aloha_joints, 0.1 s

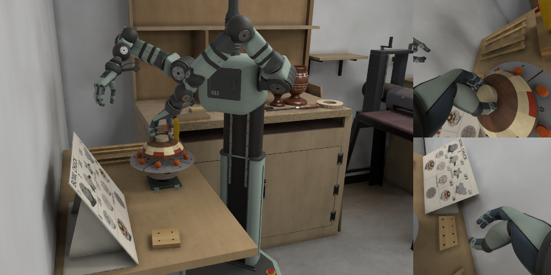R joints 170 71 37 129 78 1 -30, 417 -355 325, 0 -1 -100, 98 -18 0, 32, tips 13 17 104, 20 61 106, 5 61 105, -8 34 55. L joints 135 -14 48 110 0 -1 -47, 332 -163 196, 1 1 -100, -9 100 1, 41, tips 13 -12 104, 18 -64 105, 3 -67 105, -10 -63 102. Torso joints 820. Base. Camera 1505 608 654, -85 -42 -32, -45 89 1
[2.350, -0.237, 0.837, 1.926, -0.008, -0.020, -0.820, 0.51, 0.013, -0.012, 0.104, 0.018, -0.064, 0.105, 0.003, -0.067, 0.105, -0.010, -0.063, 0.102, 2.969, 1.246, 0.644, 2.256, 1.370, 0.025, -0.523, 0.40, 0.013, 0.017, 0.104, 0.020, 0.061, 0.106, 0.005, 0.061, 0.105, -0.008, 0.034, 0.055, 0.820, 0.000, 0.000, 0.000]

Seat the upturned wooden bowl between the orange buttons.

[2.335, -0.236, 0.859, 1.930, 0.026, 0.000, -0.828, 0.33, 0.013, -0.038, 0.097, 0.017, -0.051, 0.102, 0.003, -0.059, 0.103, -0.010, -0.058, 0.101, 2.969, 1.245, 0.645, 2.256, 1.369, 0.024, -0.523, 0.40, 0.013, 0.017, 0.104, 0.020, 0.061, 0.106, 0.005, 0.061, 0.105, -0.008, 0.034, 0.055, 0.820, 0.000, 0.000, 0.000]
